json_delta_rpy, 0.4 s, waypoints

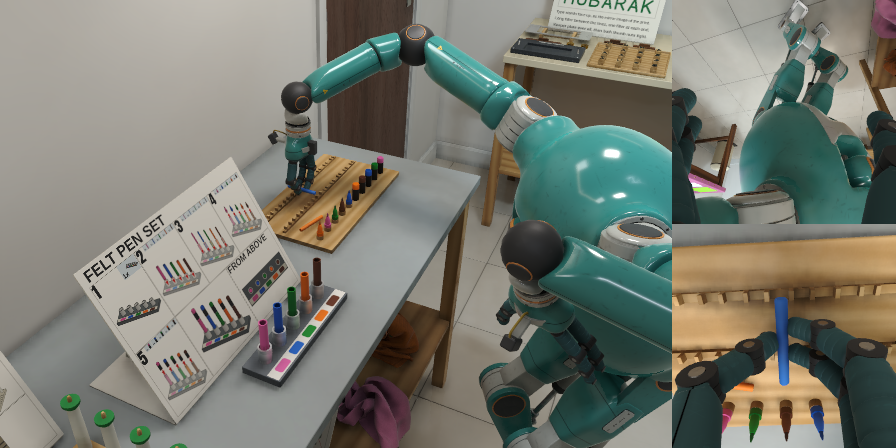R 560 -417 56, 0 0 -100, -54 -84 0, 4, tips 0 -12 145, 12 9 146, -12 9 146. L 248 320 210, -34 -24 -91, 60 -80 -1, 126, tips 0 75 145, 12 -74 147, -12 -74 147. Base. Camera 628 976 888, -9 -82 -56, -99 11 0

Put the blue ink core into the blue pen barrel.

{"right": {"position": {"x": 8.1, "y": 58.5, "z": 68.9}, "rotation": {"roll": -5.7, "pitch": -8.3, "yaw": 0.6}, "grip": 0.00, "thumb": {"thumb_x": 0.0, "thumb_y": 12.3, "thumb_z": -5.8}, "index": {"index_x": 0.0, "index_y": -9.9, "index_z": -4.1}, "middle": {"middle_x": 0.0, "middle_y": -10.1, "middle_z": -4.4}}, "left": {"position": {"x": 0.0, "y": 0.1, "z": -0.1}}, "base": {"forward": -0.2, "left": 0.0, "turn_left": 0.0}}
